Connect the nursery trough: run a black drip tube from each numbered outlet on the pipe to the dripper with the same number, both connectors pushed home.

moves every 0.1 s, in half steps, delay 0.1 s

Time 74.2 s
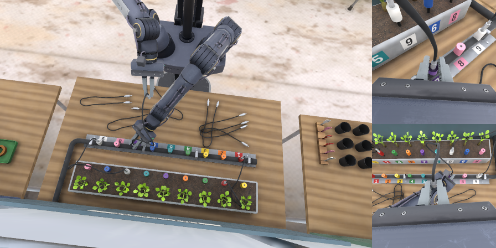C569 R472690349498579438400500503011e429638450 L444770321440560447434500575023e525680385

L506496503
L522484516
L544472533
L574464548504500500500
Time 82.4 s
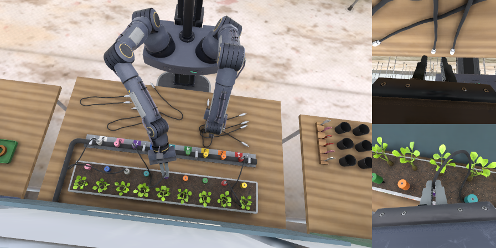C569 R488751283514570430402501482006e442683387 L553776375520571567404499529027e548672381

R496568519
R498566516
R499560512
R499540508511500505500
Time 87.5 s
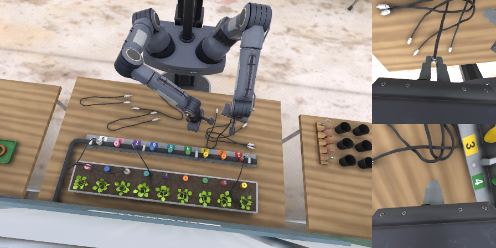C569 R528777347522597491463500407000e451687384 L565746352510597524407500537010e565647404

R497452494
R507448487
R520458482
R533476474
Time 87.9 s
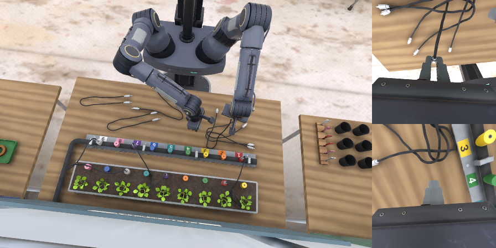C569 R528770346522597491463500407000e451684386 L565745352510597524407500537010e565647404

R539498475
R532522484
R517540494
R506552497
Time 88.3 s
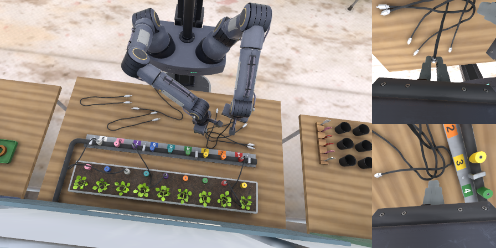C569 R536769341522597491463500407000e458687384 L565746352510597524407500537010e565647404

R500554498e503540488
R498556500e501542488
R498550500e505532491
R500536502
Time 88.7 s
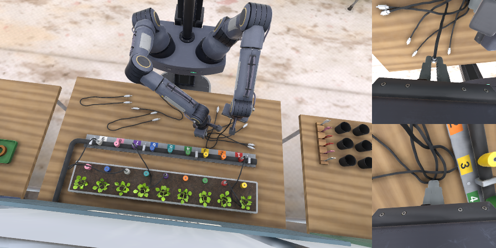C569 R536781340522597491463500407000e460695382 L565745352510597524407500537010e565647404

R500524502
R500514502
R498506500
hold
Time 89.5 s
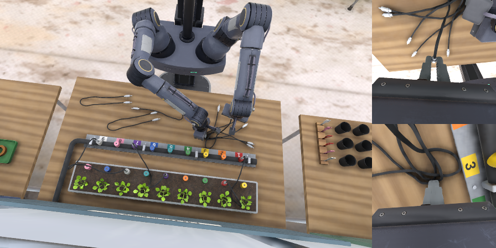C569 R537787340523597491463500407000e461698381 L565746352510597524407500537010e565647404

hold
L495478493
L492454483
L489432475
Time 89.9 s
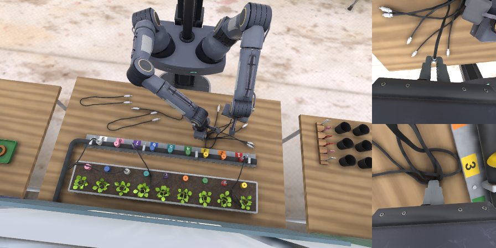C569 R537787340523597491463500407000e461698381 L564744351510597524407500537010e565647404

L489414471
L489408473
L491406477
L492404483
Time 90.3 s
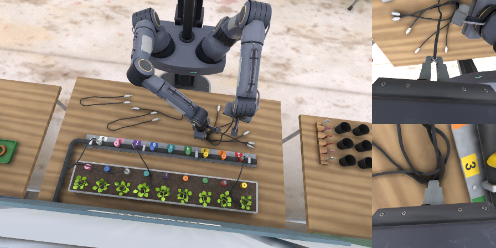C569 R537787340523597491463500407000e461698381 L562727345509597524407500537010e565646405

L494402487498500500500
L497402492491502505500
L500404498485504510500e508484529
L503400508477506513500
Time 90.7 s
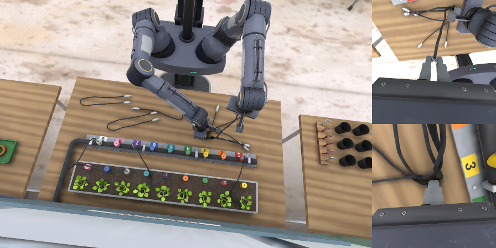C569 R537787340523597491463500407000e461698381 L561707341508597521407500537010e565644407

L506404513474508515500
L511404523468508518500
L514408531466508518500
L517410542466510516500
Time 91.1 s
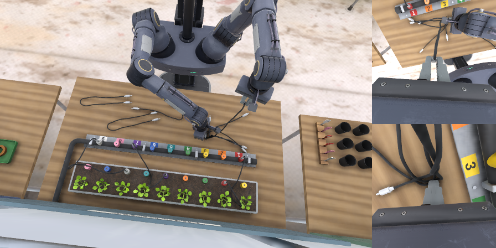C569 R537787340523597491463500407000e461698381 L563686344498600502410497543010e571638420

L520418552466510516500
L523428562469508514500
L526436569473508511500
L526450567479506509500
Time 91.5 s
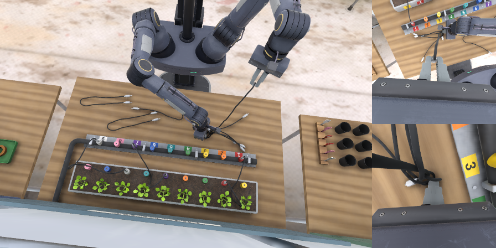C569 R537787340523597491463500407000e461698381 L567669354486597478413498549010e584635442

L523464562487504506500
L516478546494502503500
L508488533
L504494518
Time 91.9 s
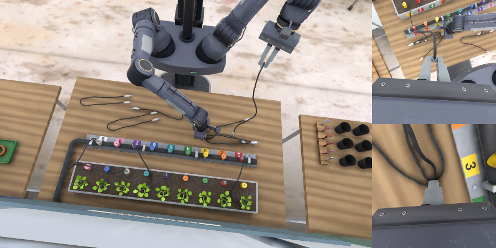C569 R537787340523597491463500407000e461698381 L573661367480593468415500552011e593638457

hold
hold
hold
hold
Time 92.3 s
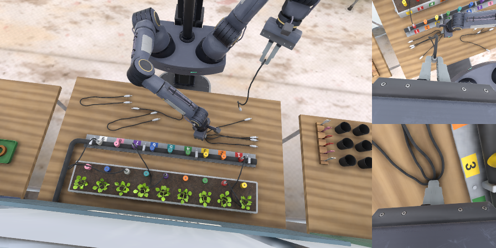C569 R537787340523597491463500407000e461698381 L574660369481593468415500552011e594638458

hold
L496498502
hold
L497498504
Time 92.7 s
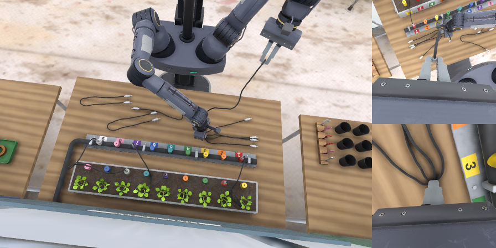C569 R537787340523597491463500407000e461698381 L573660369481593468415500552011e594638458

hold
hold
hold
hold
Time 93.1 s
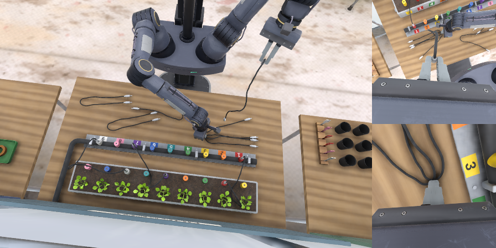C569 R537787340522597491463500407000e461698381 L573660369481593468415500552011e594638458

hold
hold
hold
hold
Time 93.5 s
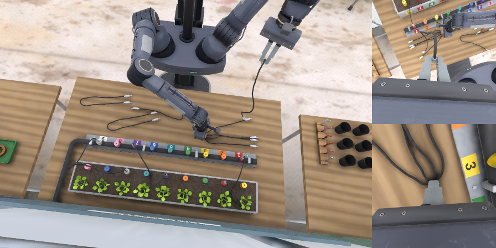C569 R537787340523597491463500407000e461698381 L573660369481593468415500552011e594638458

hold
hold
hold
hold
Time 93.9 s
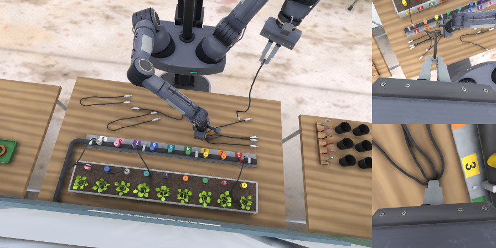C569 R537787340523597491463500407000e461698381 L573660369481593468415500552011e594638458

hold
hold
hold
hold
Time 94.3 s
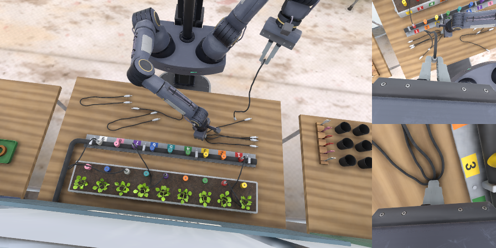C569 R537787340523597491463500407000e461698381 L573660369481593468415500552011e594638458

hold
hold
hold
hold
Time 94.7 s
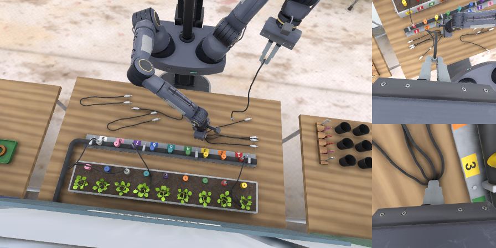C569 R537787340523597491463500407000e461698381 L573660369481593468415500552011e594638458

hold
hold
hold
hold
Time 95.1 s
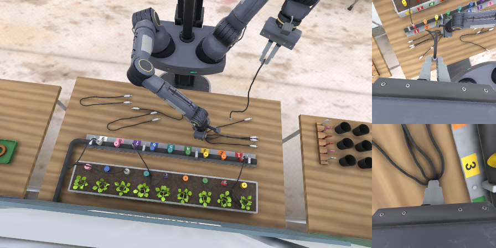C569 R537787340523597491463500407000e461698381 L573660369481593468415500552011e594638458

hold
hold
hold
hold
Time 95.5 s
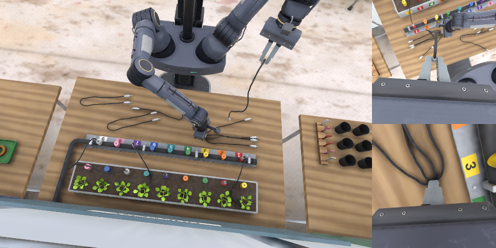C569 R537787340523597491463500407000e461698381 L573660369481593468415500552011e594638458

hold
hold
hold
hold
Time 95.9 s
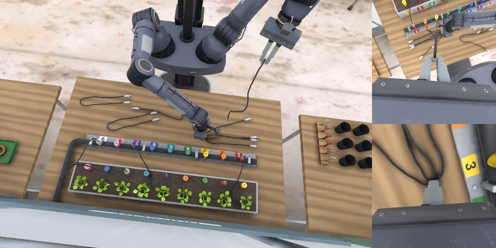C569 R537787340523597491463500407000e461698381 L573660369481593468415500552011e594638458

hold
hold
hold
hold
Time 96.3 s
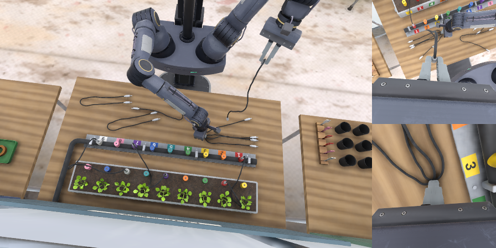C569 R537787340523597491463500407000e461698381 L573660369481593468415500552011e594638458

hold
hold
hold
hold
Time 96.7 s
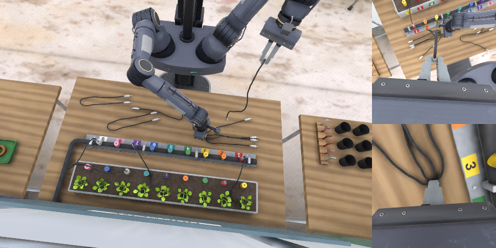C569 R537787340523597491463500407000e461698381 L573660369481593468415500552011e594638458

hold
hold
hold
hold
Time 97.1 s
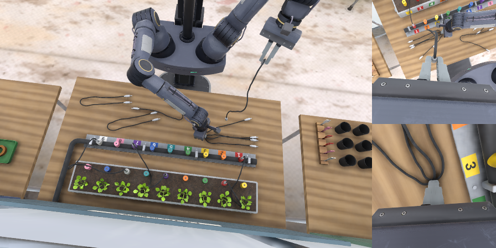C569 R537787340523597491463500407000e461698381 L573660369481593468415500552011e594638458

hold
hold
hold
R497472508
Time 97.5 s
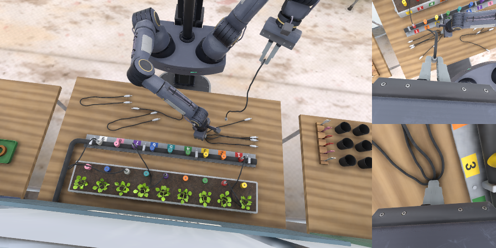C569 R537787340523597491463500407000e461698381 L573660369481593468415500552011e594638458

R498438518500500500514
R502406536500500498500
R502394554497498494521
R502388570492498481500e438420536
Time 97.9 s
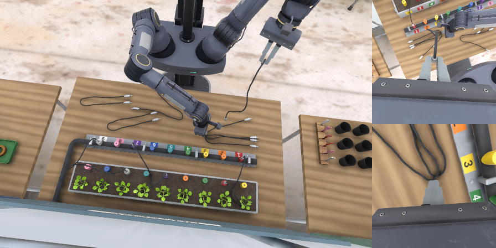C569 R537776343523597491463500407000e459690383 L573660369481593468415500552011e594638458

R501394576488500467528e415426544 L496498502
R500396581482500454500e400428556
R502404582479500446509
R501420574479500446500
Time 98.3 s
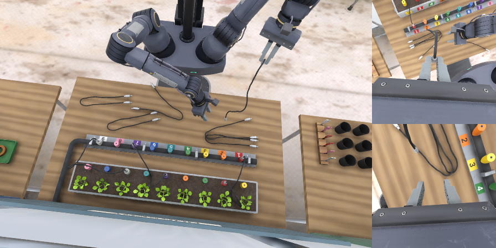C569 R537753359543588482463499407040e443672393 L573660369480593468415500552011e594638458

R501442558482500454500
R501462540488498467500
R504484530496496482500e527448543
R502492516497498488500e558440547
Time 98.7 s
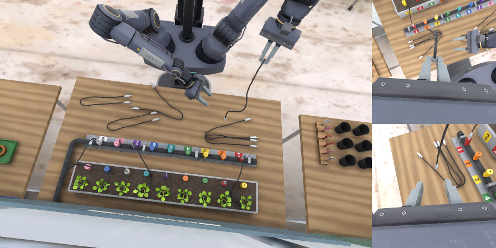C569 R537739371569566472463499407044e435657408 L573660369481593468415500552011e594638458

R501490506497500492500e551452540
R498490504e520480518
R498498502e502498502
Re500502498
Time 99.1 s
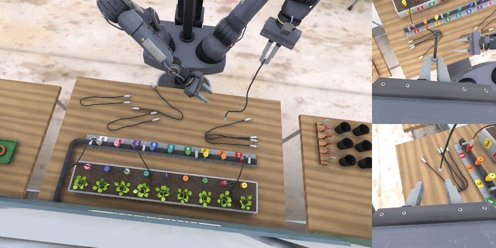C569 R538738373573562472464500407044e443648415 L573660369481593468415500552011e594638458

Re500502500
Re500500500
Re500500500
Re500500498
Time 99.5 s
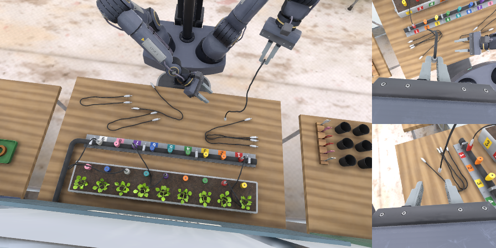C569 R538738373573562472464500407044e443648415 L573660369481593468415500552011e594638458

R502508500
R509526495500500496500
R520546485497500494500
R527562475495500493500
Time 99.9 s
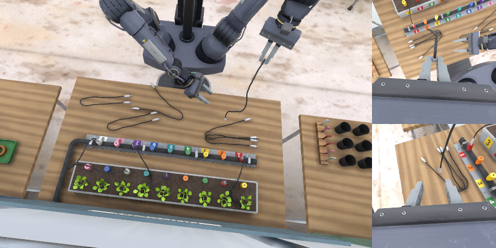C569 R539741373574561472464501407044e448648414 L573660369481593468415500552011e594638458

R535572470495500489500
R539572469494502487500
R547568468492502485500
R557562469492500485500
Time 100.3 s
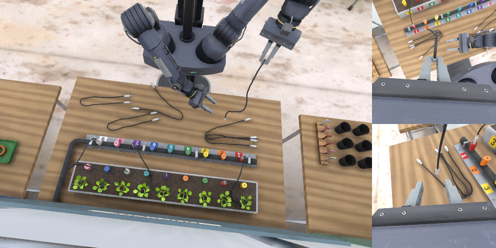C569 R546755366578555470464501407044e465656403 L573660369481593468415500552011e594638458

R559548471494500487500
R553532474
R546518480498500496478
R533508488
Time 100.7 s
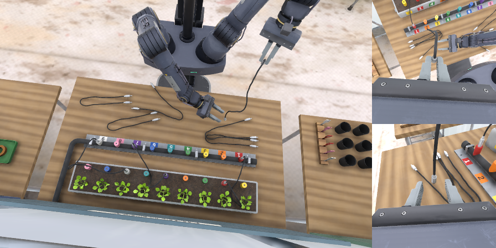C569 R559767359583546468464500407044e476671394 L573660369481593468415500552011e594638458

R519502494500500500500
hold
hold
R498498502500500500478
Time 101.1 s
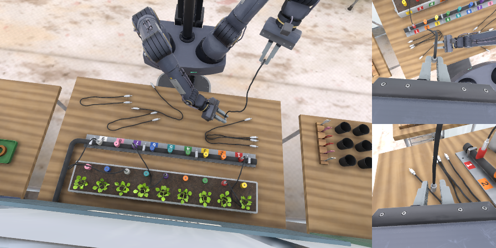C569 R564768357583546468464500407022e479673393 L573660369481593468415500552011e594638458

hold
hold
hold
hold
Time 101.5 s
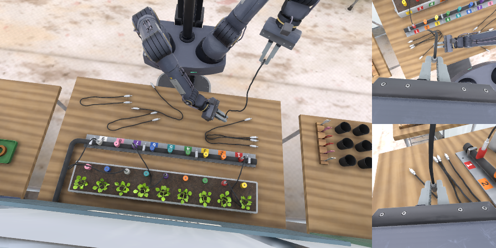C569 R564768357583546468464500407010e479673393 L573660369481593468415500552011e594638458

hold
R495494472502508502500 L476514487496494502500
R490488437505518505500 L454534469492488503500
R488478403507528509500 L432554452484480504500
R486468383509538511500 L418564441479472507500
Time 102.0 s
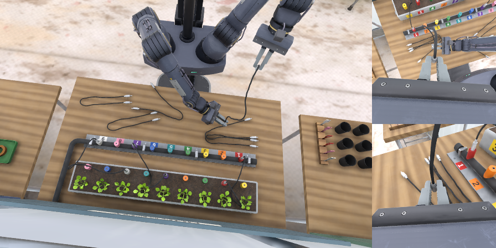C569 R563767348578549462456501410010e479673393 L567665364481591464412501547011e594638457

R485464373510544513500 L410570436475468509500
R485466371510548513500 L408570436473470511500
R487482389507546511500 L421560445477476509500
R491494406503540508500 L432552454483482508500
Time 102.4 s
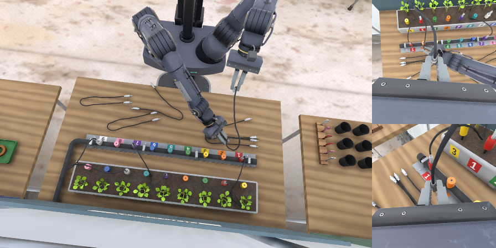C569 R560760321558559444430502429010e484672395 L549680350486582445403501526011e591637454

R495512438501528506500 L448538466
R496522468500514502500 L465524478496498502500
R499516490 L481510490
hold
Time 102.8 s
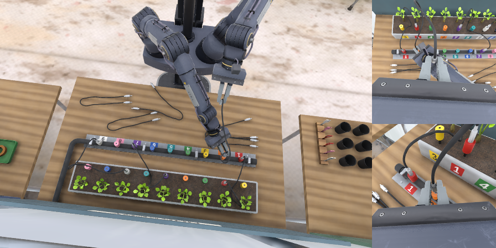C569 R559764309546562436419501442010e496678397 L539688343487579440402499520011e586635446

hold
hold
hold
hold
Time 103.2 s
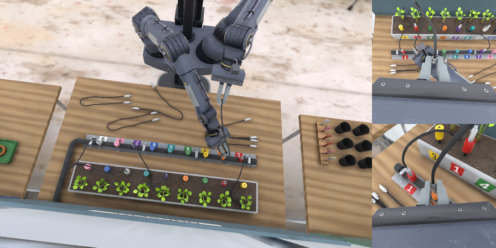C569 R559764309546561436419500442010e497679397 L539688343487579440402499520011e586635446

hold
R498508500
R498518498
R498520498
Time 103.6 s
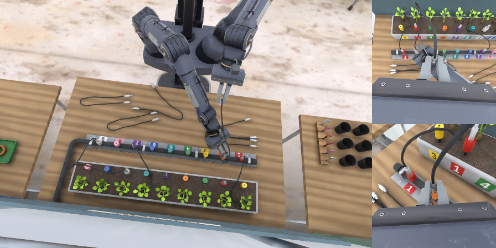C569 R559765309546562436419500442010e497679397 L539688343487579440402499520011e586635446

R498514500
R497518504500500502500
R495520505
R495518505502502502500
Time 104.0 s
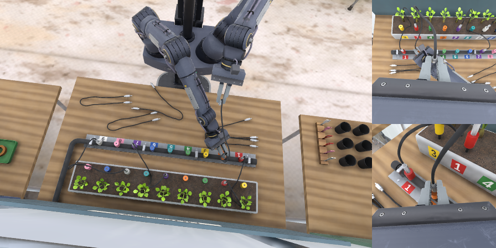C569 R559768308546561436419500442011e498682396 L539688343487579440402499520011e586635446

R495518505
R495514505504500503500
hold
hold
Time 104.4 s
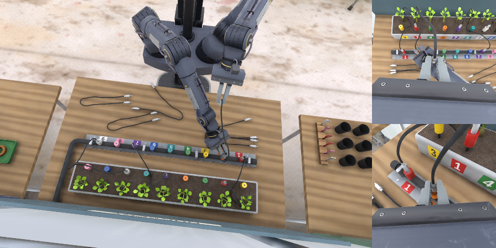C569 R559769308546561436418500442011e498682396 L539688343487579440402499520011e586635446

R493526507504500503500
R489540509505500505500
R487554512507502507500
R486566514511502509500
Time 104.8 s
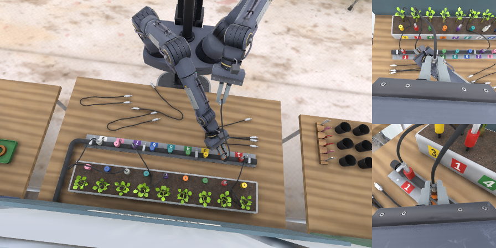C569 R559769308547560435419500442011e498683395 L539688343487579440402499520011e586635446

R486568516
R486556514
R489536509509500507500
R493518505507500505500
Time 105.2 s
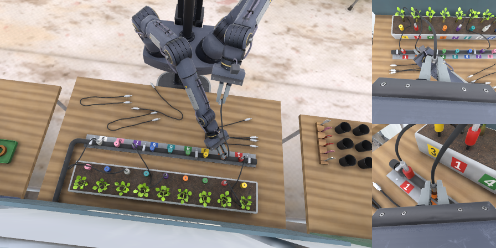C569 R559770308546560435418500442010e499684396 L539688343487579440402499520011e586635446

R495514505
R493512505504500503500
hold
hold
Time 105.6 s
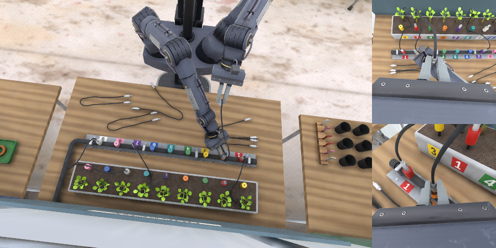C569 R559770308546561435419500442010e499684396 L539688343487579440402499520011e586635446

R494504503502500502500
R496498502500500502513
R496496500
R496496500500500500500
hold
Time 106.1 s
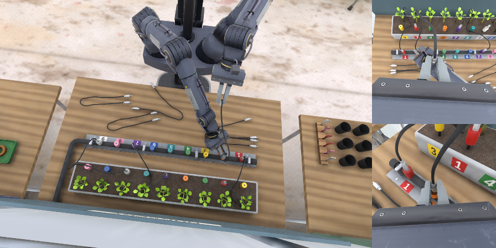C569 R559770308546561435419500442010e499683396 L539688343487579440402499520011e586635446

hold
hold
R497496506
R481484522 L498500502
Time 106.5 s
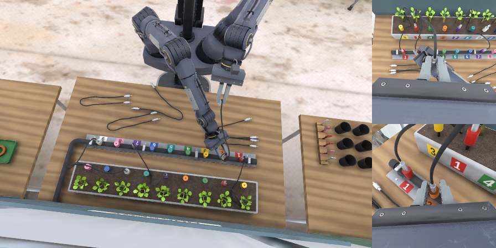C569 R559770308546561435419500442023e498683396 L539688343487579440402499520011e586635446

R461470541
R435460562501500506500
R412464577502500514500 L496498500
R399472581505498528500 L485502480
